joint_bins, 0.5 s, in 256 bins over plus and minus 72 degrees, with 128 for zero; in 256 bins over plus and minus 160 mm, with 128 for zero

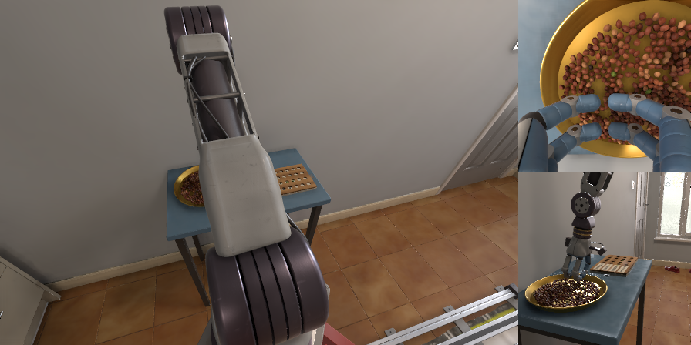R joints 51 56 99 -2 14 -87, 603 -480 40, 12 -15 -98, 79 62 0, 7, tips 18 -12 131, 18 12 131, -18 12 131, -18 -12 131. Torso joints 528. Head -69 42. Camera 173 112 707, 27 -70 -67, -93 -36 0

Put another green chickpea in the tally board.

119 132 122 129 130 125 14 128 128 128 128 128 128 128 128 128 128 128 128 128 128 128
